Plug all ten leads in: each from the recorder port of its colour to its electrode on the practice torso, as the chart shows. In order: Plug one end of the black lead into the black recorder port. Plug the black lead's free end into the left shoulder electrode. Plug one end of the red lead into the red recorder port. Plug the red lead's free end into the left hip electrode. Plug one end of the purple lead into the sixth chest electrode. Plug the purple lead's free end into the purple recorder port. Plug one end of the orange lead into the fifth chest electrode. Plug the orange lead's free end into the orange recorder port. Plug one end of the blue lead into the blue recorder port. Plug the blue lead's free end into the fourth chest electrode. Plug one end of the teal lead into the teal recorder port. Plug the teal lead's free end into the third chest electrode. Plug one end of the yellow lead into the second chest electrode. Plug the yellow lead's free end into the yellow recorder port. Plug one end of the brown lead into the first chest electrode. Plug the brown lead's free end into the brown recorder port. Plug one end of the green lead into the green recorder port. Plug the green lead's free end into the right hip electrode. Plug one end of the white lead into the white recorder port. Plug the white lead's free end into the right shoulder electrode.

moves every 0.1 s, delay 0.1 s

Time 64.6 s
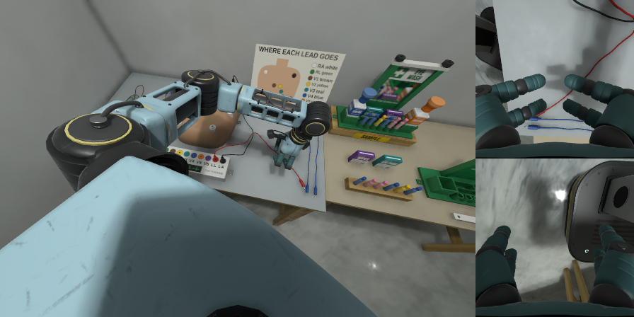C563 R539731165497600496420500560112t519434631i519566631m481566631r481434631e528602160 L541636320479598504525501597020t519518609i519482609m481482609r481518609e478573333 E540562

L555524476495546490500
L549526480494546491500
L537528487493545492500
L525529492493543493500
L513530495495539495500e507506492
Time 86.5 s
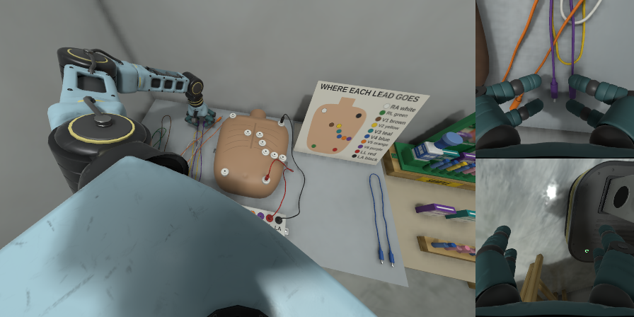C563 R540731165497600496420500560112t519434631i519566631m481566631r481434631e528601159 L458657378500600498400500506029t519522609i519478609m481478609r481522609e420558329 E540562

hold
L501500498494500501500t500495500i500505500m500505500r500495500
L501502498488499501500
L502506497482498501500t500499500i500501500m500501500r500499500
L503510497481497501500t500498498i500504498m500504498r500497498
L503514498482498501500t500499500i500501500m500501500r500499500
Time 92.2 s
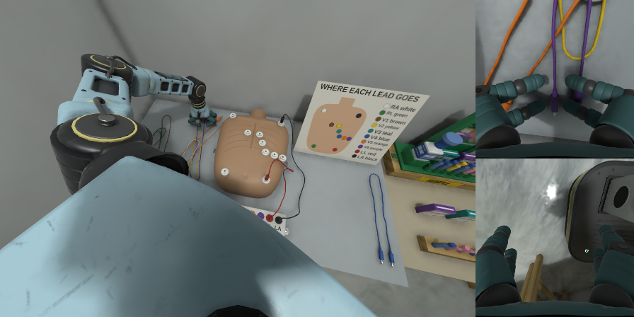C563 R540731165497600496420500560112t519434631i519566631m481566631r481434631e528601159 L459664382500600498400500500022t519519609i519481609m481481609r481518609e426563331 E540562

L500508499
Lr500502501
hold
Lt500495501i500505501m500504501r500497502
hold
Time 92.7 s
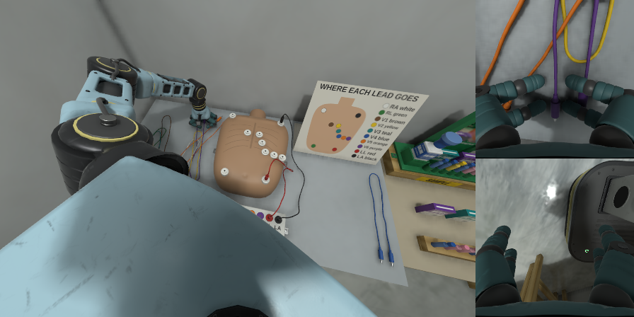C563 R539732165497600497420500560112t519434631i519566631m481566631r481434631e528602160 L459666383500600499400500499022t519519609i519481609m481481608r481517608e427564332 E540562

Lm500504501
Lt500495500i500505500m500504500r500496501
Lt500495500i500505500m500504500r500496501
Lt500495500i500505500m500504500
Lt500495501i500504501m500499501r500502502
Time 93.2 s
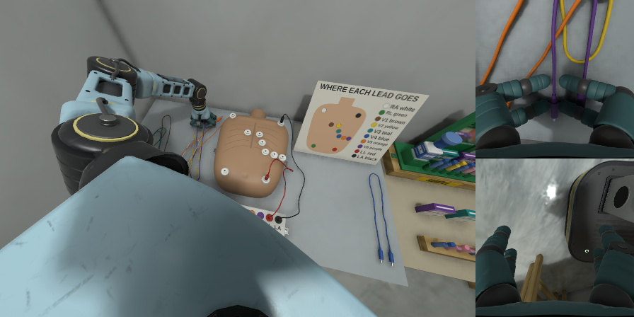C563 R539731165497600497420500560112t519434631i519566631m481566631r481434631e528602160 L459666383499600499400499499007t519511609i519488609m481487608r481512608e427564332 E540562

Lt500495500i500504500
Lt500495500i500505500
Lt500495500i500505500
Lt500499500i500503500
Lt500496497i500506496m500506497r500494497
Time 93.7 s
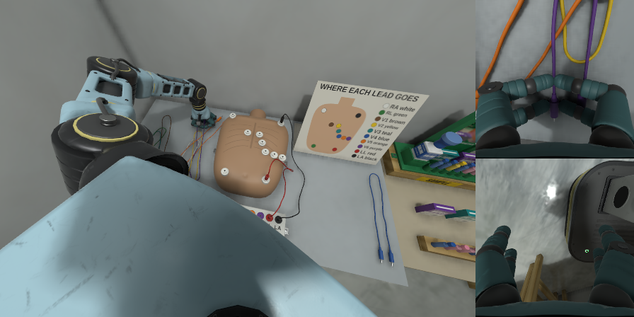C563 R539731165497600497420500560112t519434631i519566631m481566631r481434631e528602160 L459666383499600499400499499000t519506609i519492609m481486609r481513608e427564332 E540562

Lt500493493i500512490m500512492r500488492
Lt500490491i500516486m500516488r500485488
Li500515487r500487490
Li500514488
Lr500488492
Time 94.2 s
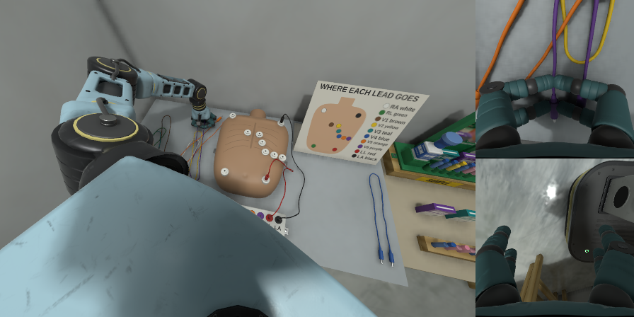C563 R539731165497600497420500560112t519434631i519566631m481566631r481434631e528602160 L459666382500600499400499499000t519505608i519494608m481489607r481510606e427564332 E540562

hold
hold
hold
L499499499
L499495497
L499488492
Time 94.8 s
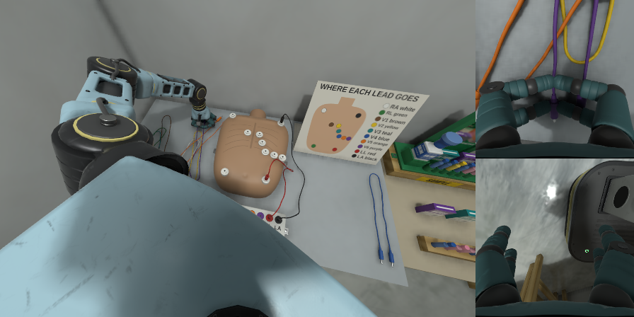C563 R539731165497600497420500560112t519434631i519566631m481566631r481434631e528601160 L458666382499600499400499499000t519505608i519494608m481489607r481510606e427564332 E540562

L499481487
L498475480r500487491
L498473474
L497473470499500500500
L497473468498500500500
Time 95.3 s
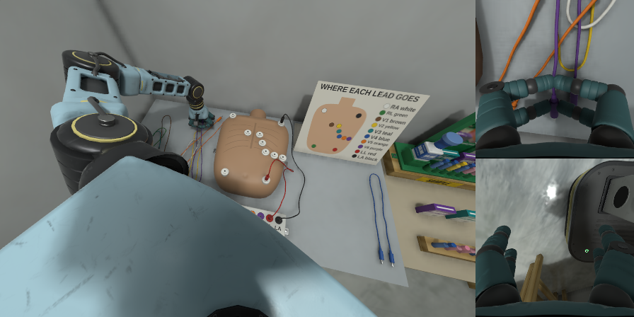C563 R540731165497600496420500560112t519434631i519566631m481566631r481434631e528601159 L458659376500600499400500500000t519505608i519494608m481489607r481510607e421559329 E540562

L497471466496500500500
L497467463495500500500
L496461459493499500500
L496455454492498500500
L495449448490497499500
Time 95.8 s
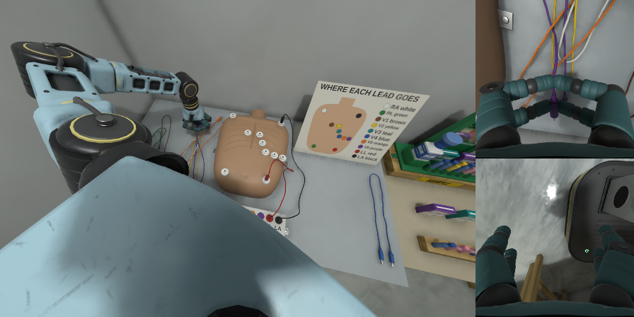C563 R540731165497600496420500560112t519434631i519566631m481566631r481434631e528601159 L456647362500600494400500499000t519505608i519494608m481489607r481510607e411552322 E540562

L495445444489494499500
L494443442486492498500e473479461
L494441441484489498500
L494440443482487496500
L494439444480485495500r500487490
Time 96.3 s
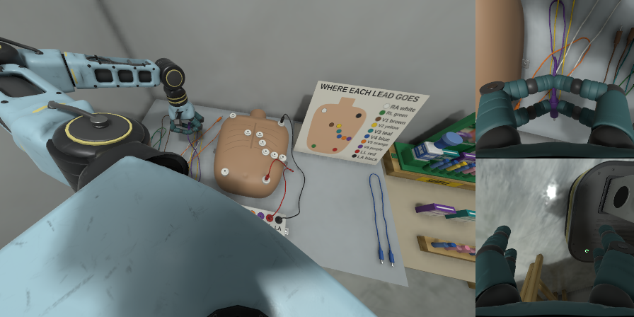C563 R540731165497600497420500560112t519434631i519566631m481566631r481434631e528601160 L454625341503598480401501489000t519505608i519494608m481489607r481510607e400542308 E540562

L494438448479483493500
L494437451478482492500e485489453
L494436456477480490500e488494454
L495435459477479490500
L496436464478478489500
